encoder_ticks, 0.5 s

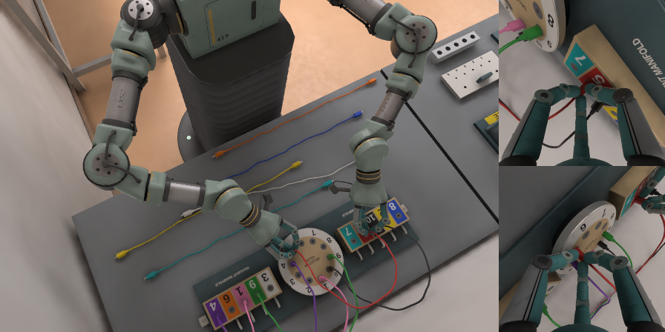R joints 82 42 -102 97 48 -37 66, 658 -137 893, 68 41 -61, 53 29 80, 9, tips 0 -14 147, 8 7 144, -9 7 144. L joints 91 23 -113 82 55 -43 83, 713 70 894, 70 -25 -67, -63 22 -74, 8, tips 0 14 146, 9 -7 144, -9 -7 143. Torso joints 342. Base. Camera 716 -299 1868, -30 17 -94, 48 88 0
2978,2527,890,3157,2592,1632,2797,9,0,-14,147,8,7,144,-9,7,144,3079,2308,759,2982,2679,1558,2991,8,0,14,146,9,-7,144,-9,-7,143,342,0,0,2048

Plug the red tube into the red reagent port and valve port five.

3002,2524,880,3161,2628,1620,2788,0,0,-13,146,-4,1,138,3,-2,136,3095,2302,752,2975,2720,1557,2968,0,0,14,146,-5,1,136,5,2,135,342,0,0,2048
